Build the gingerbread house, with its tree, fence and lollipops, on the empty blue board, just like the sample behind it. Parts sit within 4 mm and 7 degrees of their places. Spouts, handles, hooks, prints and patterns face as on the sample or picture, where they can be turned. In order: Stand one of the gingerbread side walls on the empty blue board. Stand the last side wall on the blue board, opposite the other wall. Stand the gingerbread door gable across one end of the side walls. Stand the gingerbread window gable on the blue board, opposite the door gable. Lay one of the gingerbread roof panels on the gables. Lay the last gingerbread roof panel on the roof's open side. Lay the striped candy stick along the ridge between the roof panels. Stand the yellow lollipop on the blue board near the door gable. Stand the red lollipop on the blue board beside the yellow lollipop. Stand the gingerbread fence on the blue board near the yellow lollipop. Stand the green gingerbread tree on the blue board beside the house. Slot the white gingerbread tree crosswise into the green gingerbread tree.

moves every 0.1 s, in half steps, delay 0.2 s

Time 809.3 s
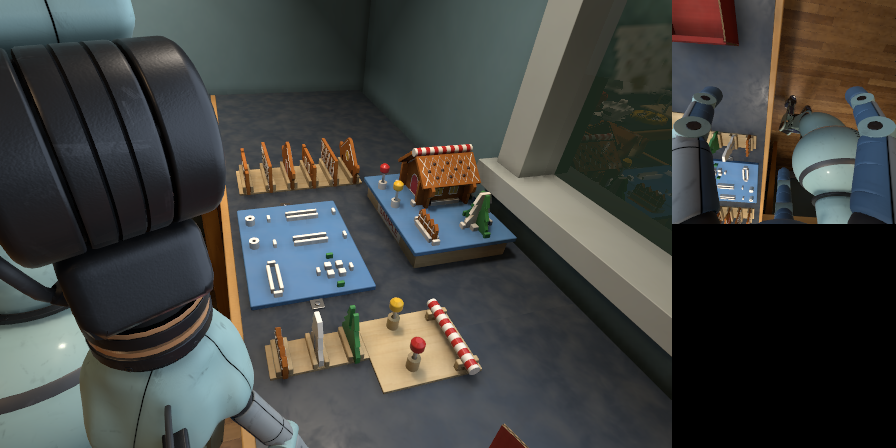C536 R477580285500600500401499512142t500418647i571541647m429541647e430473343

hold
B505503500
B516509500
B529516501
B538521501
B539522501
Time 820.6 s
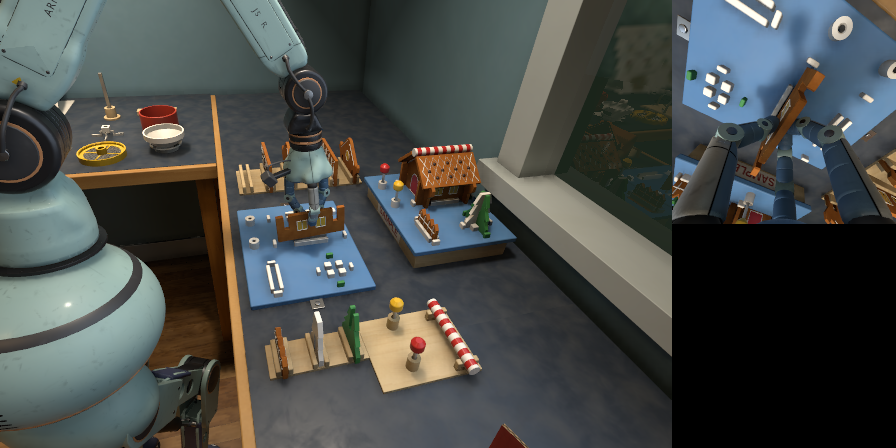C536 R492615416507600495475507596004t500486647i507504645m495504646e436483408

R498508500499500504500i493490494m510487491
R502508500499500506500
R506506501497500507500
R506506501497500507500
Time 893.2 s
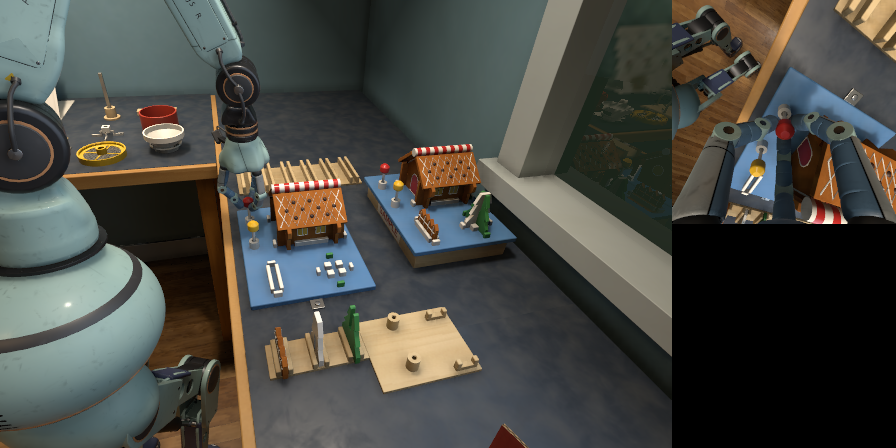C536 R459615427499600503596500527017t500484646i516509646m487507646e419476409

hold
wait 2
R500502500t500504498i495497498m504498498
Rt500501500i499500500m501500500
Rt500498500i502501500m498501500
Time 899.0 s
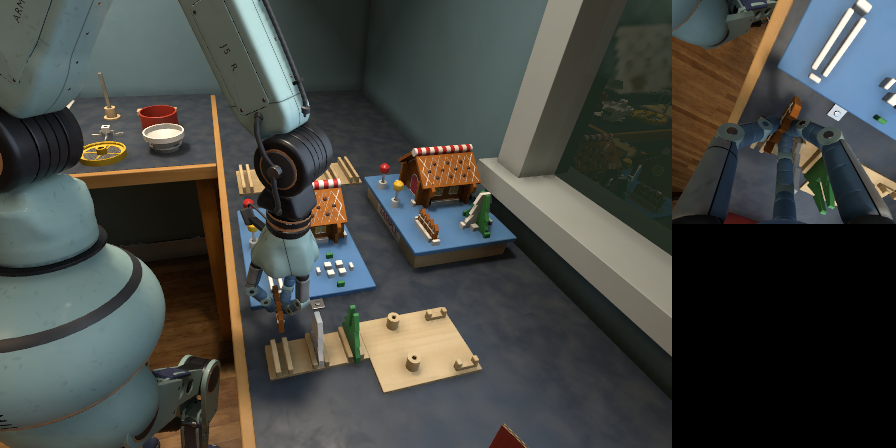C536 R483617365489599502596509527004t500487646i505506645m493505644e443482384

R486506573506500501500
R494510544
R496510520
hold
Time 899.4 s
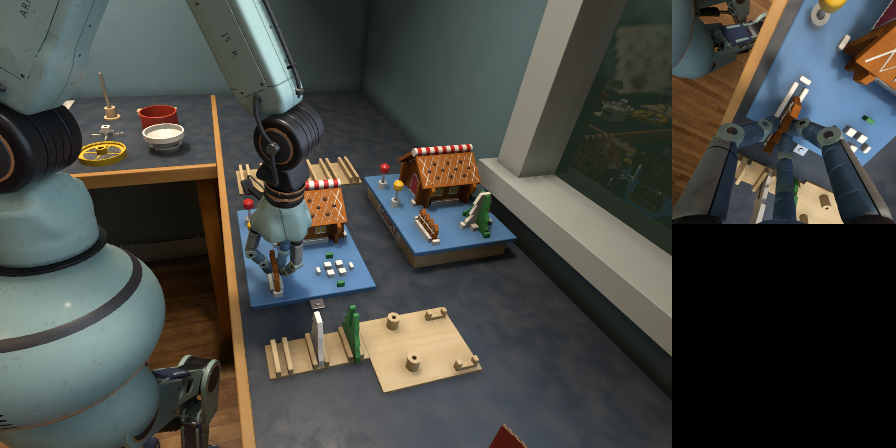C536 R479617383489599508596509527004t500487646i505506645m493505644e441481391

R500502502t500513493i488490491
hold
hold
hold
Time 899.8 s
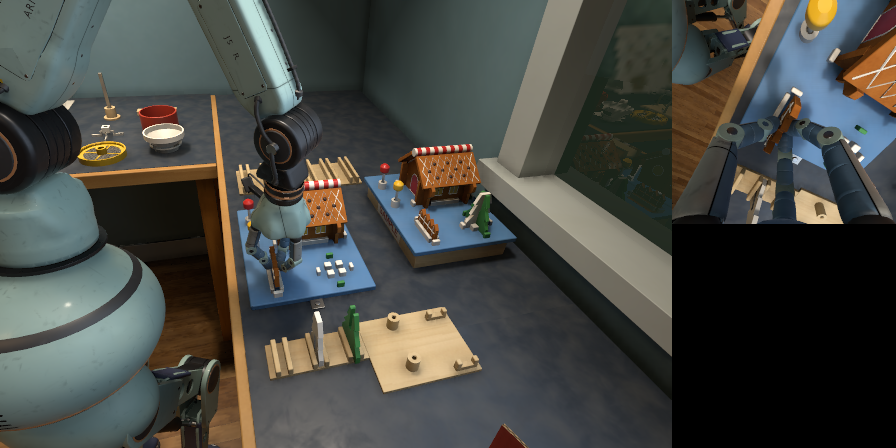C536 R479618384488599509596509527004t500487646i505505645m493505644e441482391

R498502500502498500500
R498506500
R500508500500498500500
R500510498
R501510496
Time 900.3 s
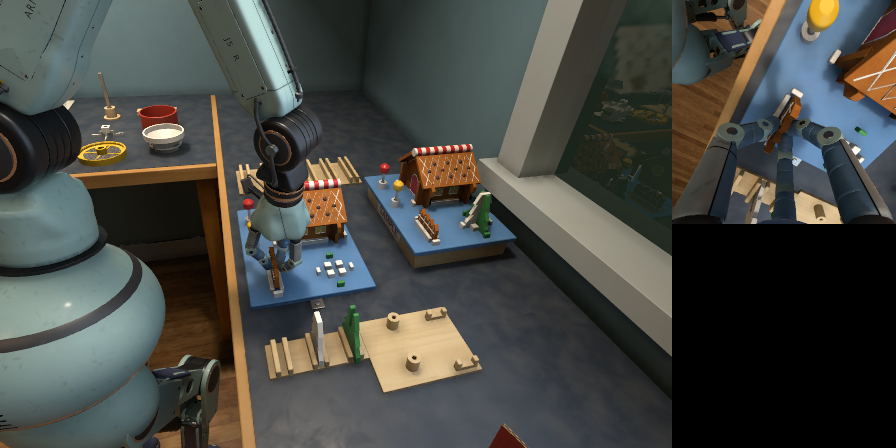C536 R479619384488599509596509528004t500487646i505505645m493505644e442482391

R501510494498500500500
R500508498492500499500
R499508504486500497500
R499508506485500495500
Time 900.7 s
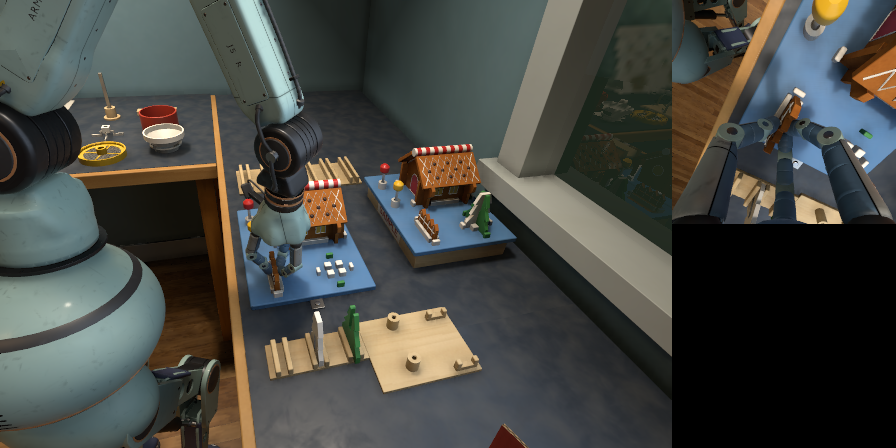C536 R479621383488599508595509528004t500487646i505505645m494506644e444483391

R499506506487500495500
Ri489489491
R500500502
Ri488490491
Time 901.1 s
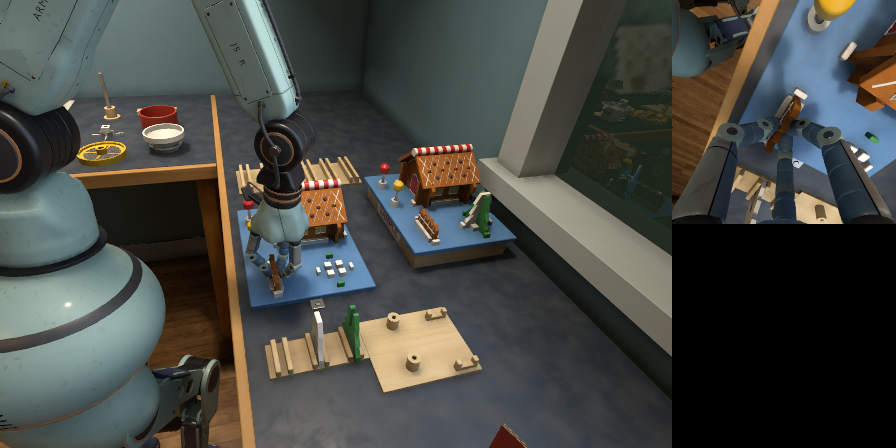C536 R479623384491600498596509528004t500487646i505505645m494506644e443483395

hold
Ri488491491
R500502500t500506496i495495495m504496496
Rt500494499i509503500m491503501
R500502500t500485500i519508501m482509502
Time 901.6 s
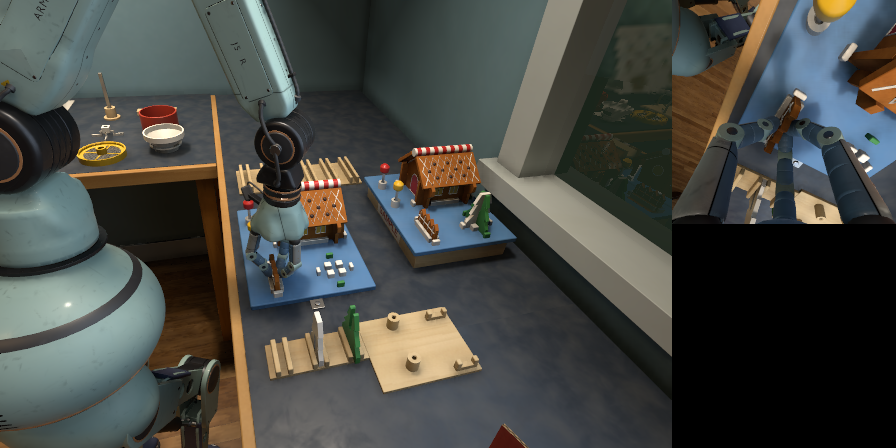C536 R479623384491600498596509528004t500486646i505506645m493506644e443483395

Rt500484501i521510502m480510503
Rm486507502
R500498500t500496500i507504501m494503501
R502486498
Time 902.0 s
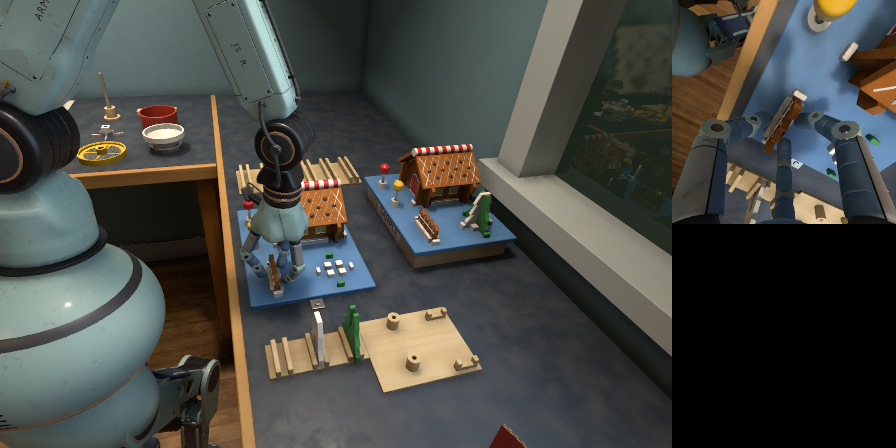C536 R479623384491600498596509528041t500471647i524514646m476514646e443484395

R510472492
R530456471
R552448449
R570450430
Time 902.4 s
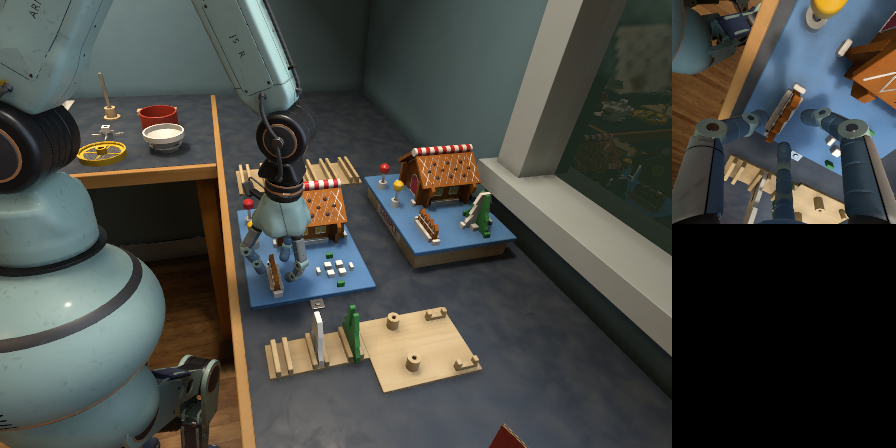C536 R482617382491600498596509528044t500470646i526515647m474515647e440481393

R580454420498502500500
R585456416
R582460420
R577476425
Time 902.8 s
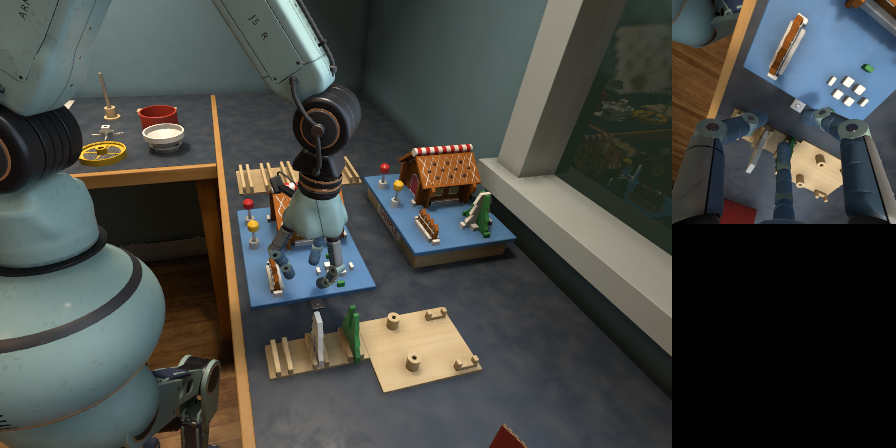C536 R498607365491600498596509527044t500470646i526515647m474515647e444483384

R570494434
R545514458
R517524483
R505518497
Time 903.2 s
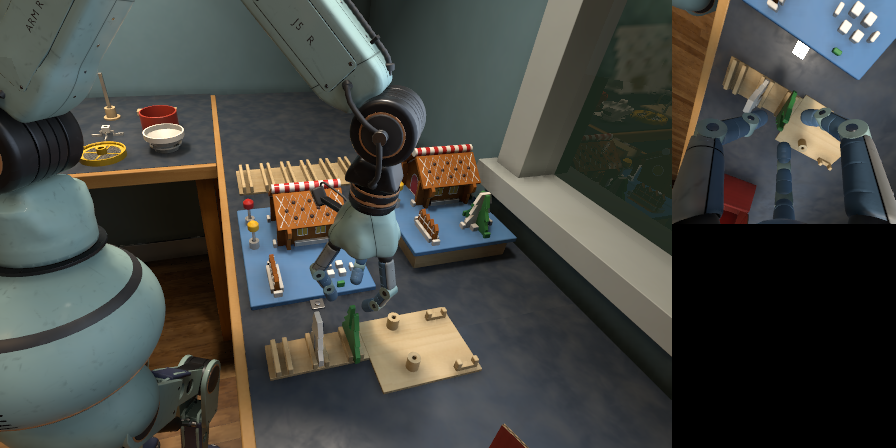C536 R512605352491600498596510527044t500470646i526515647m474515647e453489377

hold
hold
hold
R498508502t500504500i496497500m504498500
R498518502500502500500
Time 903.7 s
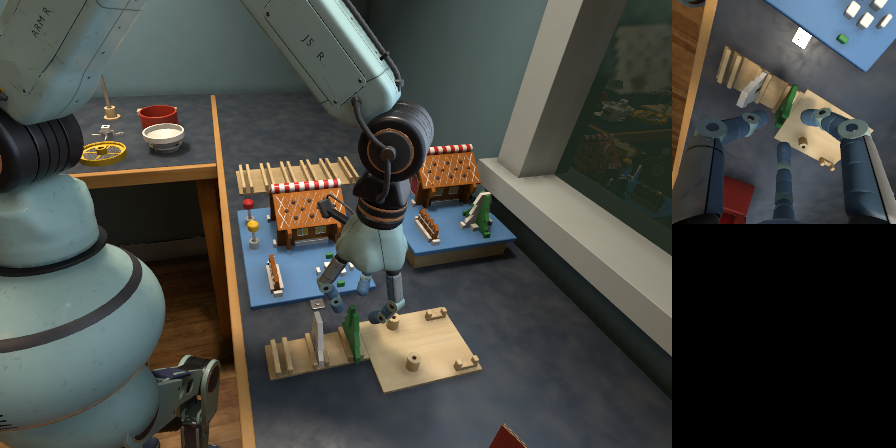C536 R513607351491600497596509527044t500470646i526515647m474515647e454490376

R500534500t500504500i495497500m504498500
R502544500t500504500i495498500m504497500
R502538500t500504500i495498500m504497500
R500524500t500504500i495497500m504497500
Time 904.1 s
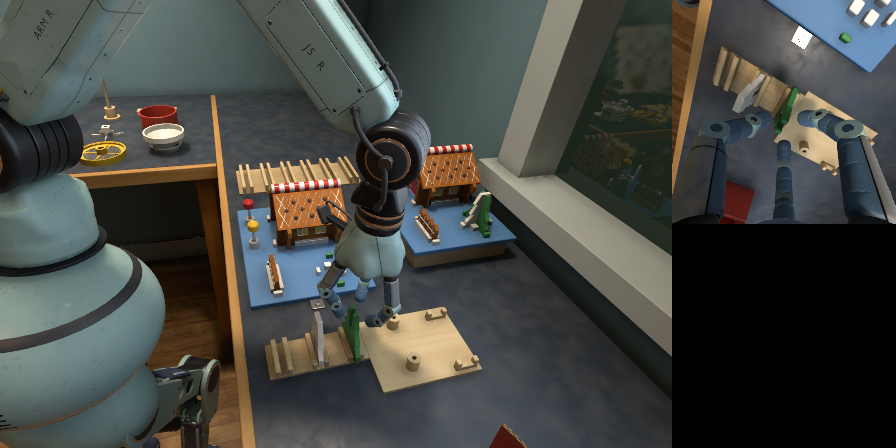C536 R513613351491600498596509526035t500474646i522512647m478513647e457493376

R500510500t500504500i495497500m505498500
Rt500504500i495497500m505498500
Rt500504500i495497500m505498500
Rt500504501i495497500m505497500
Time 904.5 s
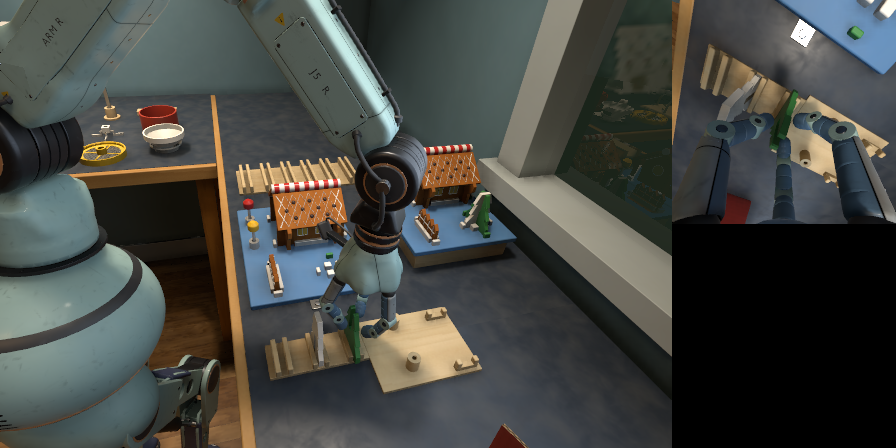C536 R513617351491600498596509526024t500479646i516510647m483510647e459494375

Rt500504501i495497500m505497500
Rt500505500i495497500m505497500
Rt500506500i495497500m505497500
Rt500502500m505497500
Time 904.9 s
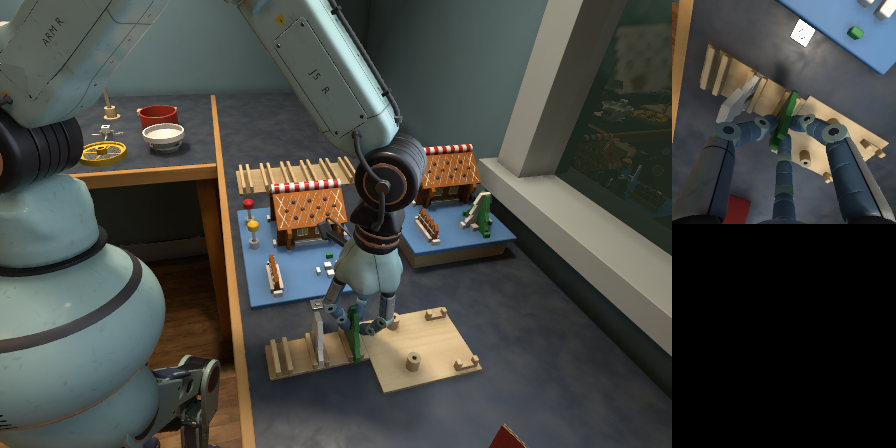C536 R513617351491600498596509526012t500484647i511506647m488507647e459494375

Ri500499499m505496499
Rt500503499i498498499m504497499
Rt500509496i492494495m507495495
Rt500514493i486491491m512492491
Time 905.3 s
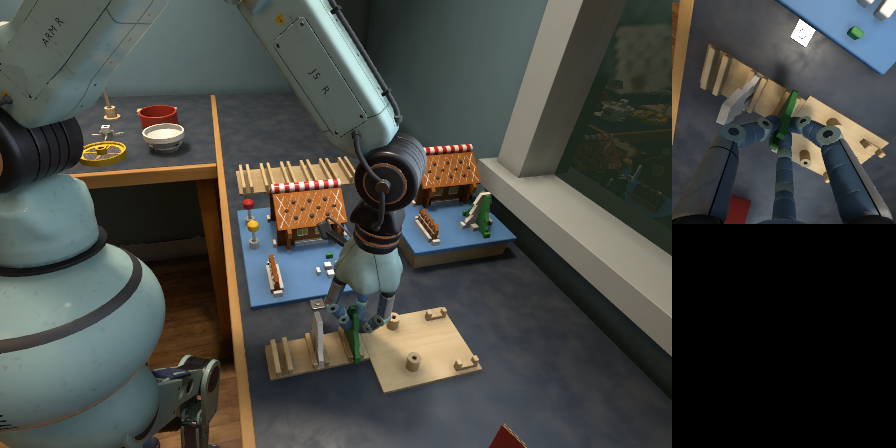C536 R513617351491600498596509526007t500485648i509506647m492505648e459494375

Rt500512494i487492492m511492492
Rm510493493
R500498500
R498488500
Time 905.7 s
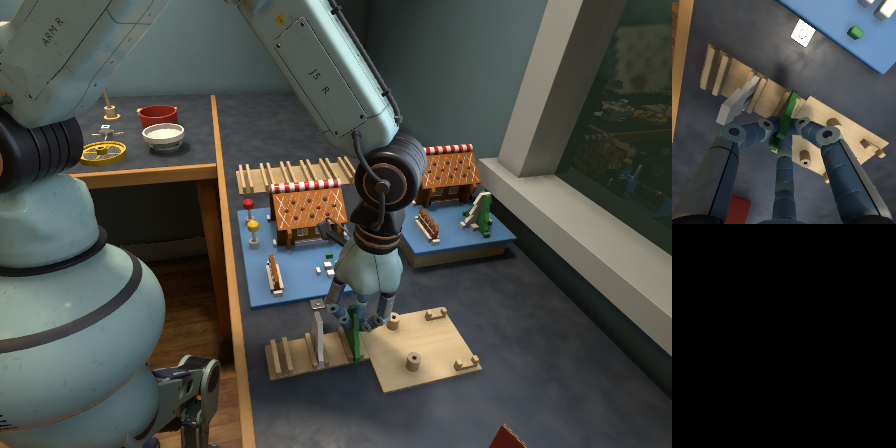C536 R513617351491600498596509526003t500487647i506505646m494505646e459494375

R497476504
R494472531
R492472564
R487478589
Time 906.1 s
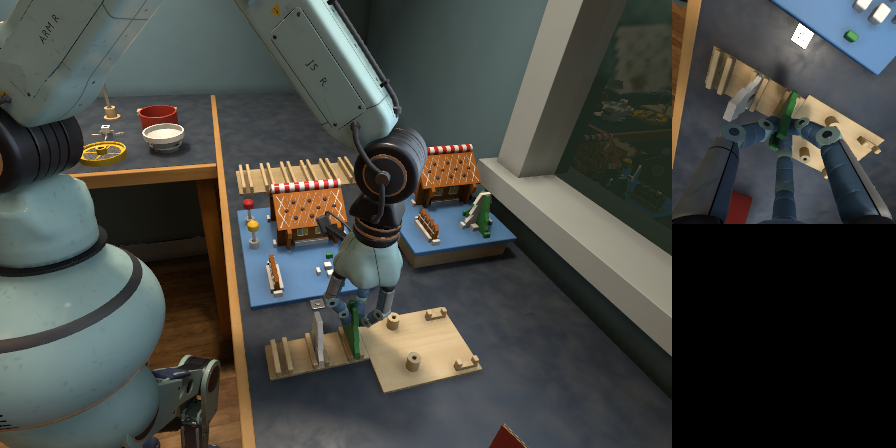C536 R512613354491600498596509526003t500487647i506505646m494505646e456492377

R484486607
R481494610
R483496609t500512494i487491492m512492492
R486502593t500513493i487491491
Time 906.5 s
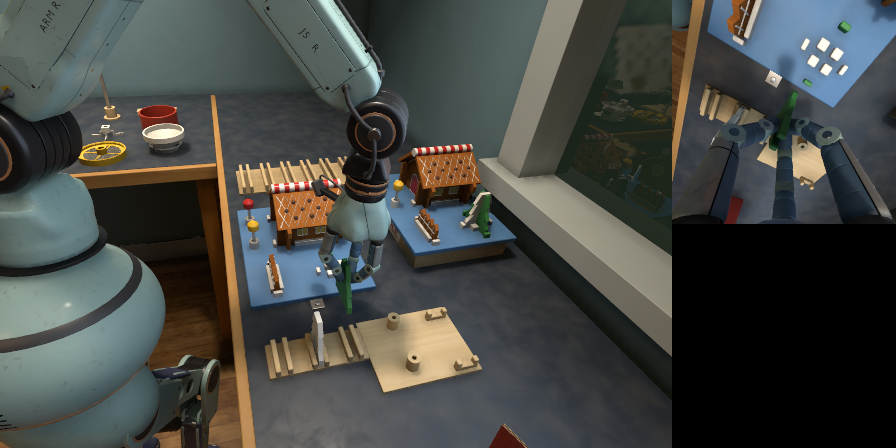C536 R509610376491600497596509526003t500487647i506505646m494505646e451488389

R488506573t500514493i485490490m514491490
R494510544t500515492i484490489m515490489
R498508520
R499506506
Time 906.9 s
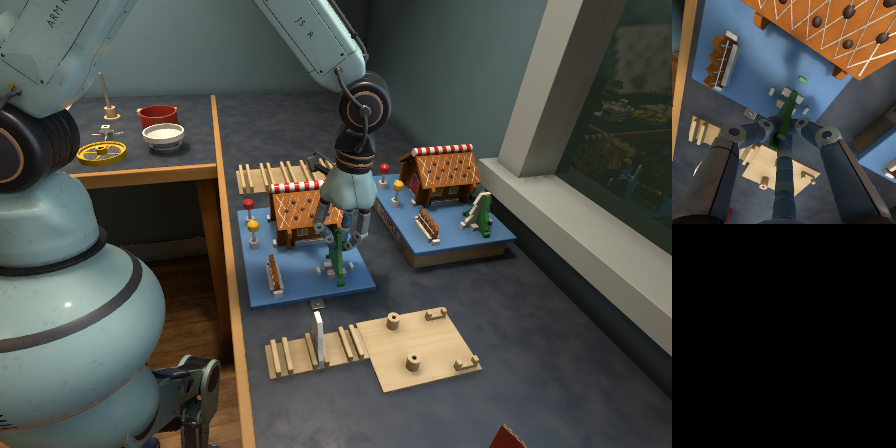C536 R506611392491600497596509526002t500488647i506504646m494504646e448488396

hold
R500502500t500514493
hold
hold
hold
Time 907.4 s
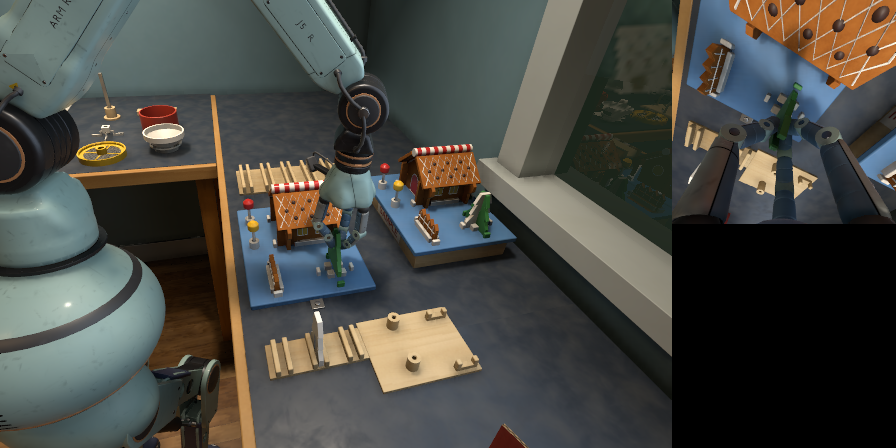C536 R506612393491600497596509526002t500488647i505504646m494504646e449488396

R500500500502498500500
R502504498504498501500
R502508498
R502512500
R500512502
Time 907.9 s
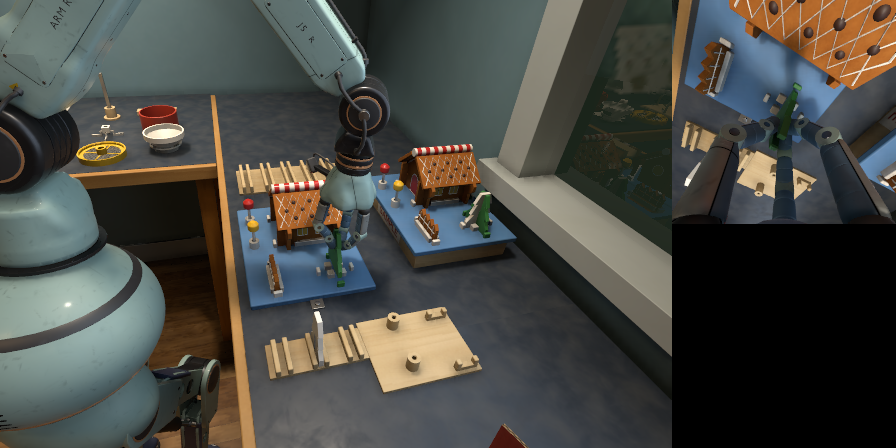C536 R507612392491600499596509527002t500488647i505504646m494504646e450488396

R500512500
R500512500
R500510500
hold
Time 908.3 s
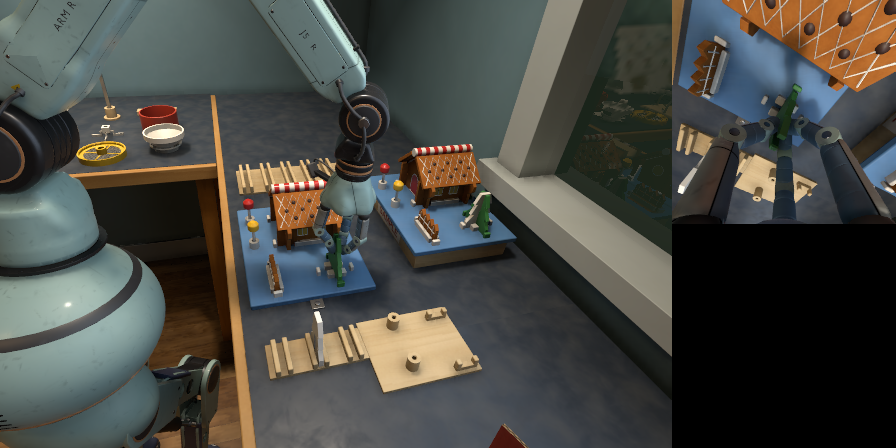C536 R507615392491600499596509527002t500488647i505504646m494504646e451490396

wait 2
Rt500507496i492495495m508495495
R500502500t500499500i499500500m501500500
Rt500498500i502501500m498501500
Rt500496500i504502500m496502500
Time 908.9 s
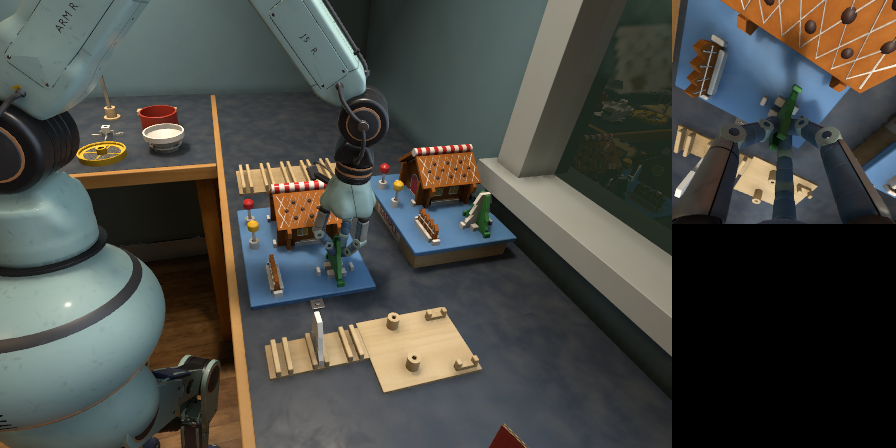C536 R507616392491600499596509527003t500487647i506505646m494505646e452490396

Rt500491500i511505500m490505500
R500500500t500478499i522511500m479511500
R500488500t500473499i527515500m474515500
R500474498t500481499i521512500m479512500
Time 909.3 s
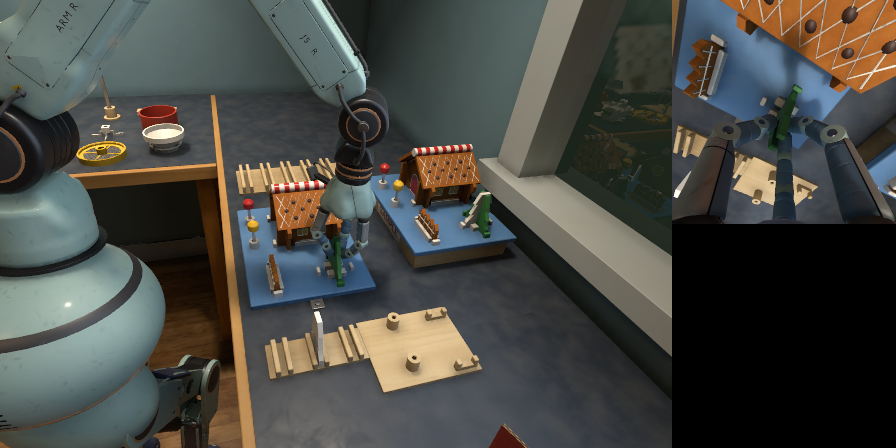C536 R507616392491600499596509527024t500476647i515509646m485509646e452490396

R497450493t500492500i512507500
R495432485
R487442451500500498500
R478460414501500496500m499500500
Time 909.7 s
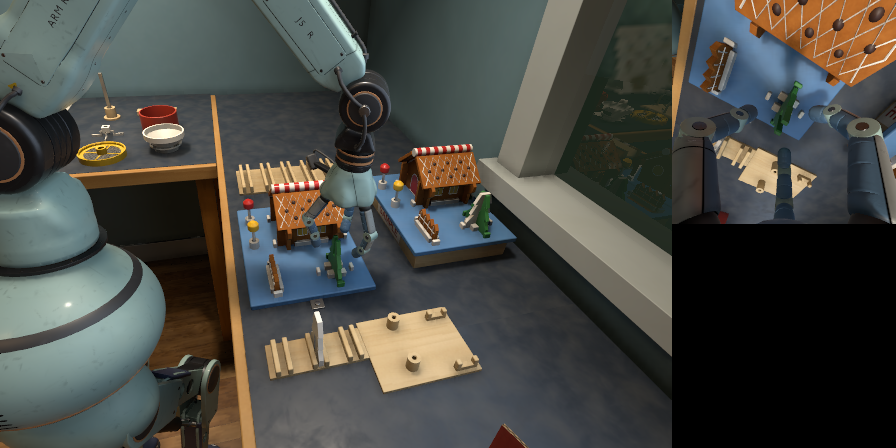C536 R506606391491600499596509527067t500458647i536521647m464521646e446486395

R473484395501500496500
R473500395499500494500
R473510395500502492500
R471514395500502492500
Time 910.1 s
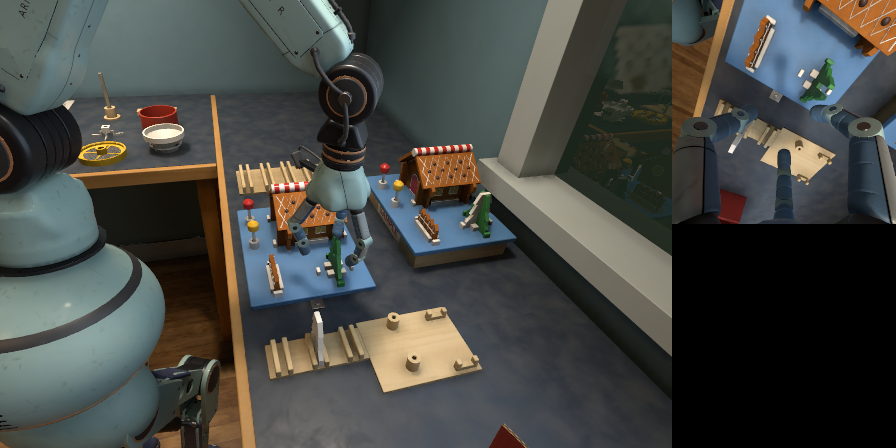C536 R501601370495600500596505527068t500458647i536521647m464521646e440481386

R476518404
R480520421
R487520449498500500500
R493516472
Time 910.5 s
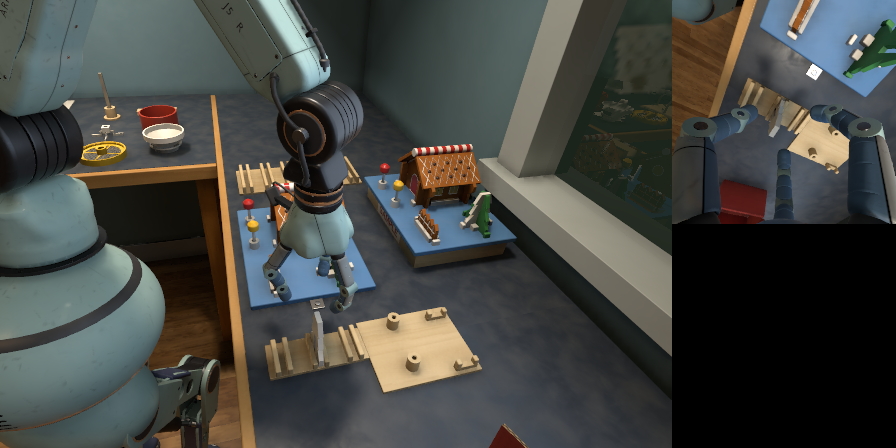C536 R496605350499600501596501526068t500458647i536521647m464521646e441480377

R496510489
hold
hold
hold
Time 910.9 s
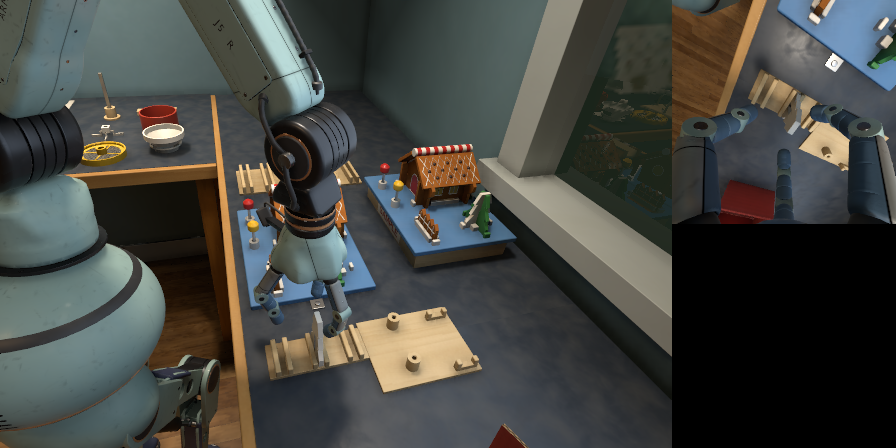C536 R495607346499600500596501526068t500458647i536521647m464521646e442481375

R502508500t500512500i490494500m510494500
R502520498500498500500
R502536498t500512500i490494500m510494500
R500546500i496497500m504498500
R500542500t500504500i496497500m504498500
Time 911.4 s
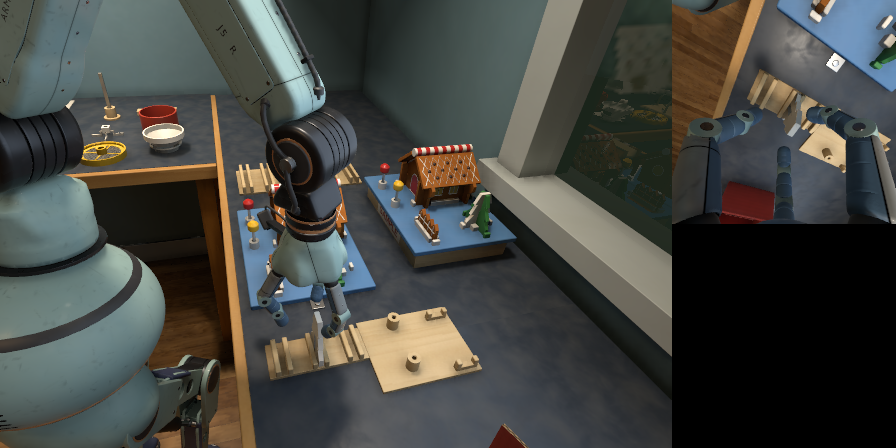C536 R495610346499600500596501527049t500468647i528517647m471516646e445483374

R500528500t500503499i497498499m503498499
Rt500509497i488494496m512494496
R500504500t500514494i481490491m518490492
Rm517491492
